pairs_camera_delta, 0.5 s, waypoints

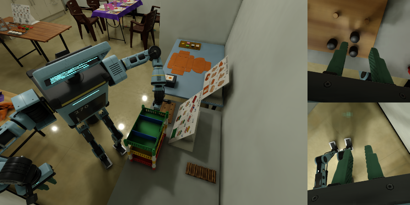R -456 360 633, 0 65 76, -70 54 -46, 22. L 38 79 1245, 0 67 75, -31 71 -63, 37. Base. Camera 1070, 0 -66 -75

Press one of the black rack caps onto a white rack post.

R: position x=+0 y=+0 z=+0 | L: position x=+0 y=+2 z=+10 rotation rx=+0.0 ry=+0.1 rz=+0.0 | base forward=+0 left=+0 turn_left=+0.0
